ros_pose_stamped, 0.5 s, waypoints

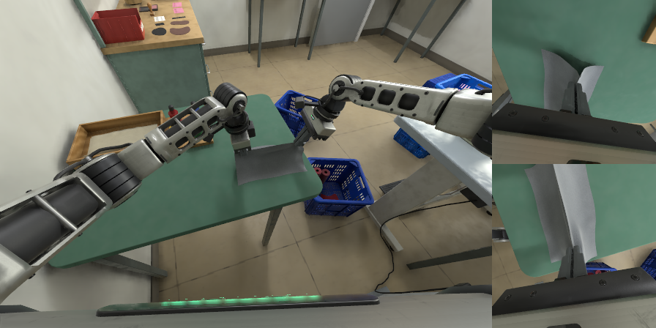R 532 -193 84, 2 35 -94, 98 16 8, 2. L 499 -8 81, 10 -14 -99, 98 16 7, 2. Base. Head -2 54. Camera 113 -3 541, 59 -2 -81, -3 -100 0
right_pose: {position: {x: 0.5316, y: -0.1931, z: 0.0837}, orientation: {x: -0.631, y: -0.755, z: -0.143, w: 0.106}}
right_gripper: {position: 0.0020}
left_pose: {position: {x: 0.4988, y: -0.0077, z: 0.0807}, orientation: {x: 0.647, y: 0.758, z: -0.021, w: 0.081}}
left_gripper: {position: 0.0020}
base: {forward: 0.0000, left: 0.0000, turn_left: 0.000}
head: {pan: -0.035, tilt: 0.942}

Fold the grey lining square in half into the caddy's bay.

right_pose: {position: {x: 0.5484, y: -0.1719, z: 0.1452}, orientation: {x: -0.660, y: -0.722, z: -0.201, w: 0.051}}
right_gripper: {position: 0.0031}
left_pose: {position: {x: 0.5369, y: 0.0159, z: 0.1410}, orientation: {x: 0.686, y: 0.718, z: 0.050, w: 0.104}}
left_gripper: {position: 0.0022}
head: {pan: -0.036, tilt: 0.942}
